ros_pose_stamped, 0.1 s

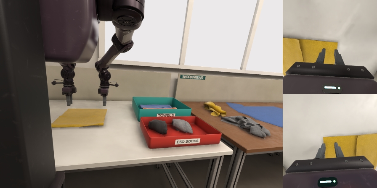R 602 -129 879, -2 0 -100, -100 1 2, 30. L 606 111 878, -3 -2 -100, 100 -2 -3, 30. Base. Camera -341 -193 1191, 95 -21 -23, -20 -98 7
right_pose: {position: {x: 0.6017, y: -0.1289, z: 0.8790}, orientation: {x: 0.702, y: -0.712, z: -0.008, w: 0.009}}
right_gripper: {position: 0.0298}
left_pose: {position: {x: 0.6064, y: 0.1110, z: 0.8783}, orientation: {x: -0.712, y: -0.702, z: 0.015, w: 0.004}}
left_gripper: {position: 0.0296}
base: {forward: 0.0000, left: 0.0000, turn_left: 0.000}

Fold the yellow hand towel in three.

right_pose: {position: {x: 0.6111, y: -0.1283, z: 0.8717}, orientation: {x: 0.702, y: -0.712, z: -0.001, w: 0.006}}
left_pose: {position: {x: 0.6175, y: 0.1095, z: 0.8697}, orientation: {x: -0.712, y: -0.702, z: 0.004, w: 0.002}}
